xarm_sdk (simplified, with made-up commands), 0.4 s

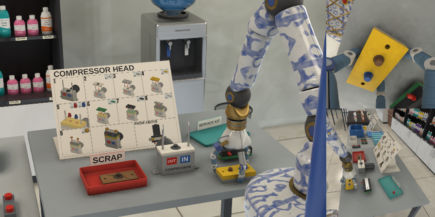R 388 11 16, 0 -1 -100, 97 -26 0, 81, tips 0 -48 147, 43 25 147, -42 25 147. Base. Camera -753 1001 797, 79 -50 -36, -54 -84 1
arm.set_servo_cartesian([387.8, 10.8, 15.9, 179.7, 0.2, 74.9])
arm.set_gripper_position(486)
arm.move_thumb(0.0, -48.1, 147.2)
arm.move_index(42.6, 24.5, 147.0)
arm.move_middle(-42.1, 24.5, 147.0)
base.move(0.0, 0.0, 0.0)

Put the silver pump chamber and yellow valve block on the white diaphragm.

arm.set_servo_cartesian([387.9, 10.8, 16.0, 179.7, 0.2, 74.9])
arm.set_gripper_position(336)
arm.move_thumb(0.0, -37.4, 145.3)
arm.move_index(31.4, 18.0, 145.1)
arm.move_middle(-30.9, 17.0, 145.1)
base.move(-0.2, 0.0, 0.0)
